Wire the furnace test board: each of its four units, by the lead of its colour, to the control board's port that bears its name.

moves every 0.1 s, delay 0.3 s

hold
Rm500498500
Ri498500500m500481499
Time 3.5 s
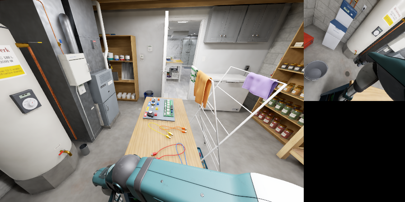C528 R459620294500600499411500546096t515488623i521606624m504606625e561541246 E507529

Ri496500500m500456485
Ri495500500m501444462
Rm502458456
Ri498500500m502481468
hold
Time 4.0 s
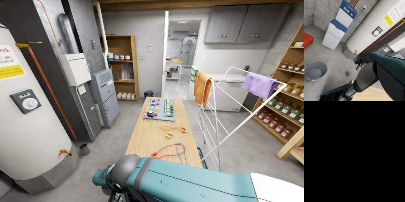C528 R459620294500600499411500546087t515488623i518605624m504574618e561541246 E507529

Rm501498493
Rm500500495
E494501
E477504
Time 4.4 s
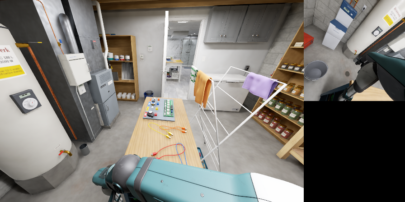C528 R459620294500600499411500546072t515488623i516605624m506543578e561541246 E507529

E451508
E422513
E394518
E370522
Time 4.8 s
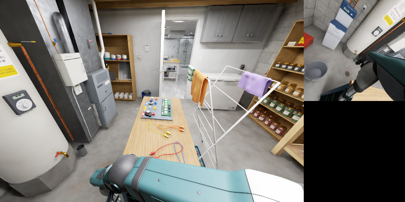C529 R454620291500600499408500539072t515488623i516605624m506544574e560541251 E502530

E350525
E335528
E326529
E324529
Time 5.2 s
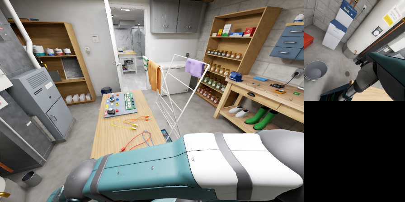C534 R430618262500600499400500490072t515488623i516605624m506544574e542539277 E474534

E329529
E339527
E356524
E378520
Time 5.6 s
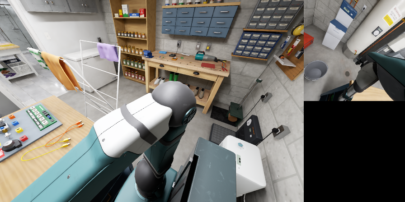C541 R426615207501600500433500426072t515488623i516605624m506544574e499537294 E431541

E405516
E435511
hold
hold
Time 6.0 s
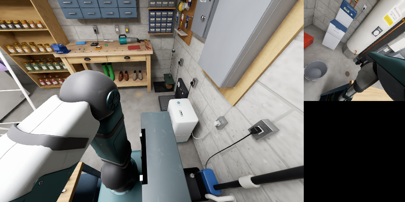C546 R450614172501600500483500402072t515488623i516605624m506544574e465535285 E399547

hold
hold
hold
hold
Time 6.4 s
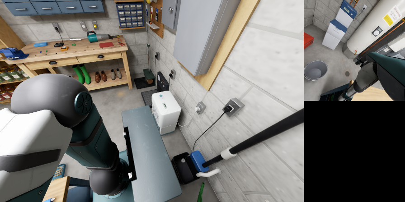C548 R458613167501600500495500400072t515488623i516605624m506544574e459535280 E392548

hold
E502500
E513500
E531501
E554502
E578502
E601502
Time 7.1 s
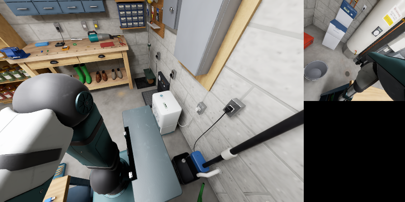C548 R456613168501600500492500400072t515488623i516605624m506544574e460535281 E393548

E623503
E642503
E658504
E670504
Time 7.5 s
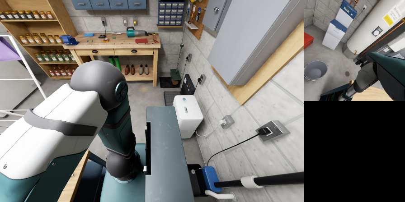C548 R438613186501600500460500408072t515488623i516605624m506544574e478535292 E413548

E680505
E686505
E688505
E687504
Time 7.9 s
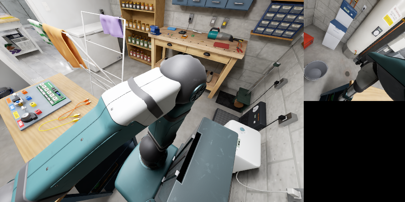C549 R423613234500600500412500453072t515488623i516605624m506544574e520534292 E451549

E682504
E673504
E661504
E646504
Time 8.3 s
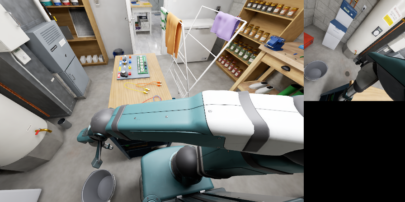C550 R448612289500600499405500530072t515488623i516605624m506544574e557534260 E497551

E627503
E606502
E584502
E559501
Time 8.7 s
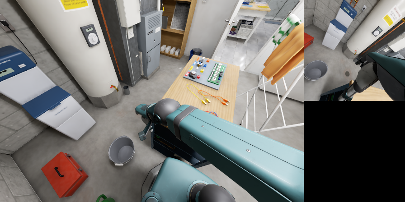C551 R495612309500600500445500583072t515488623i516605624m506544574e562534217 E536552

E535501
hold
hold
hold
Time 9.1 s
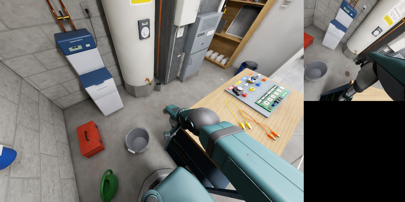C552 R523612306499600500478500598072t515488623i516605624m506544574e553533196 E557552

hold
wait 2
B499500500
B491500500
B477500500
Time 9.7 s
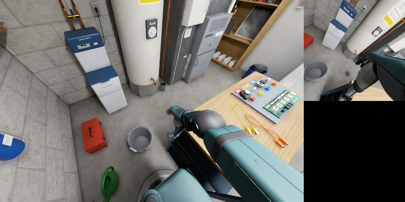C552 R525612305499600500481500598072t515488623i516605624m506544574e552533195 E558552

B467500500
B469500500
B482500500
B494500498
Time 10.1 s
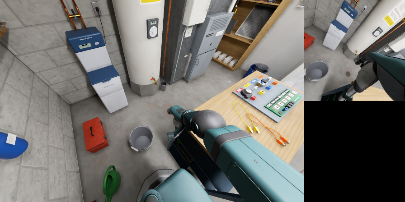C552 R525612305499600500481500598072t515488623i516605624m506544574e553533196 E558552

B501500493
B501500486
B500500478
R500500500 B500500471
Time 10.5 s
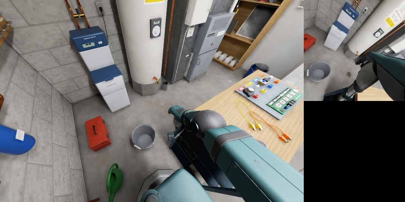C552 R525612305499600500481500598072t515488623i516605624m506544574e551533195 E558552

B500500465
R501500500 B500500459
B500500453
B500500447
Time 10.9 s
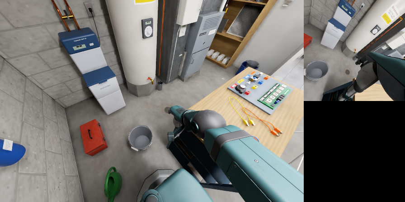C552 R525612305499600500481500598072t515488623i516605624m506544574e552533195 E558552

B500500442
R501500500 B500500437
B500500432
B500500428
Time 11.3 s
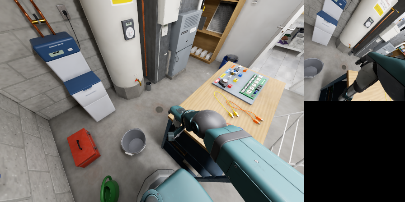C552 R525612305499600500481500598072t515488623i516605624m506544574e552533195 E558552

B500500424
B500500421
B500500418
B500500416
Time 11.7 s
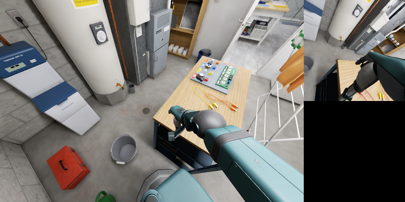C552 R525612305500600500481500598072t515488623i516605624m506544574e552533195 E558552

B500500414
B500500413
B500500412
B500500412
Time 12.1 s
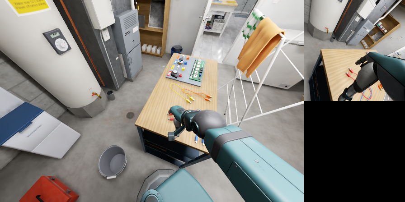C552 R525612305500600500481500598072t515488623i516605624m506544574e552533195 E558552

B500500413
B500500414
B500500416
B500500418
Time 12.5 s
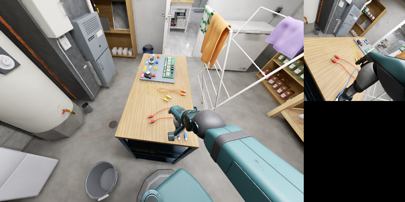C552 R525612305500600500481500598072t515488623i516605624m506544574e552533195 E558552

B500500420
B500500423
B500500428
B500500432
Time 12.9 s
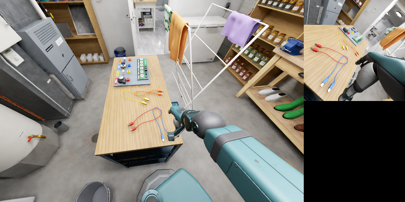C552 R525612305500600500481500598072t515488623i516605624m506544574e552533195 E558552

B500500436
B500500441
B500500447
B500500453
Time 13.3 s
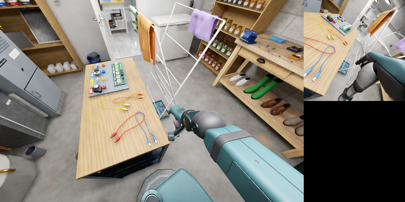C552 R525612305500600500481500598072t515488623i516605624m506544574e552533195 E558552

R500500500 B500500459
B500500465
B500500472
B500500478
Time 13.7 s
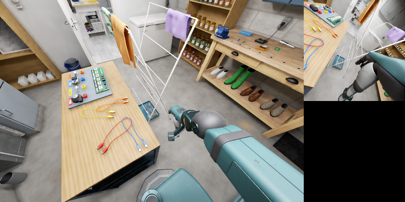C552 R525612305500600500481500598072t515488623i516605624m506544574e552533195 E558552

B500500485
R499500500 B500500492
B501500498
B505500503
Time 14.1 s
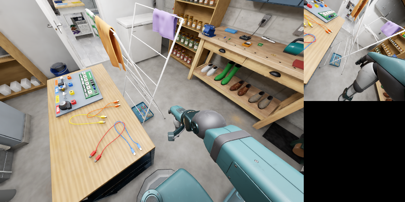C552 R525612305500600500481500598072t515488623i516605624m506544574e552533195 E558552

B510500506
B515500508
B521500510
B526500513
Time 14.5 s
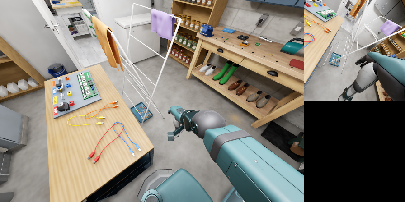C552 R525612305500600500481500598072t515488623i516605624m506544574e551533195 E558552

B531501516
B536501519
B541501520
B545501521
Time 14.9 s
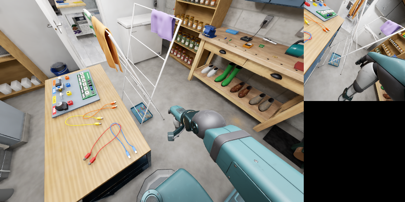C552 R525612305499600500481500598072t515488623i516605624m506544574e550533194 E558552

B549501524
B553501526
B557502528
R500500500 B560502530
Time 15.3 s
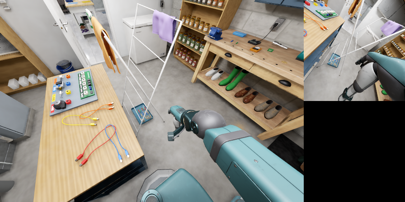C552 R525612305499600500481500598072t515488623i516605624m506544574e549533194 E558552

B564502530
B567502531
B569502533
B571502535
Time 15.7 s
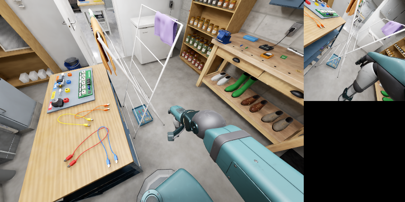C552 R525612305499600500481500598072t515488623i516605624m506544574e552533195 E558552

B573503536
B575503537
B576503536
B577503536
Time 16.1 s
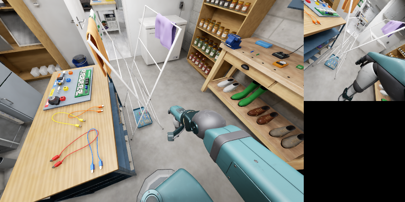C552 R525612305499600500481500598072t515488623i516605624m506544574e552533195 E558552

B577503537
B577503536
B576503536
B576503537
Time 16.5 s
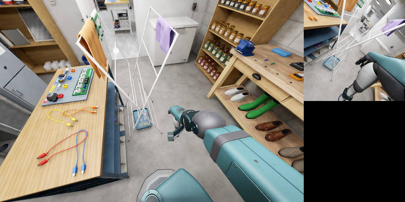C552 R525612305499600500481500598072t515488623i516605624m506544574e548533193 E558552

B575503536
B573503535
B571502534
B569502533
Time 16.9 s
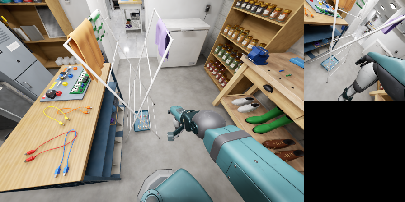C552 R525612305499600500481500598072t515488623i516605624m506544574e552533195 E558552

B567502532
B564502531
B561502529
B557502528
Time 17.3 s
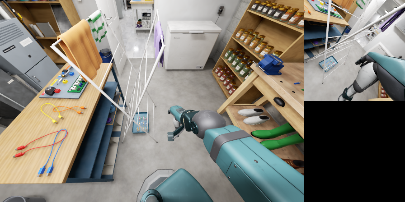C552 R525612305499600500481500598072t515488623i516605624m506544574e548533193 E558552

B553502526
B549501523
B545501521
B541501519
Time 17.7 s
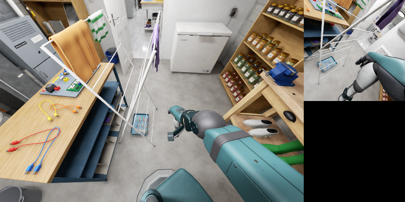C552 R525612305499600500481500598072t515488623i516605624m506544574e549533193 E558552

B536501517
R500499500 B531501514
B526501512
B521501509
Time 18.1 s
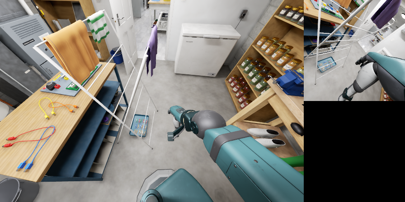C552 R525612305499600500481500598072t515488623i516605624m506544574e552533195 E558552

B516500506
B510500504
B505500503
B503500503
